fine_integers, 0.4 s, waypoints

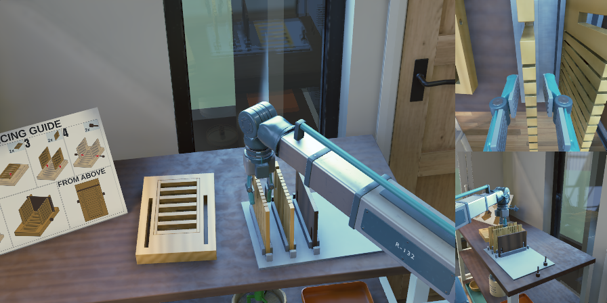R 402 -544 128, 0 0 -100, -100 -3 0, 28. Base. Camera 591 770 1208, -7 -81 -58, -99 12 -4
40221,-54408,12764,-22589,21817,16,2836,0,0,0

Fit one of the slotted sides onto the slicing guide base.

40216,-54406,12780,-22589,21816,18,32,-70,-1,-1
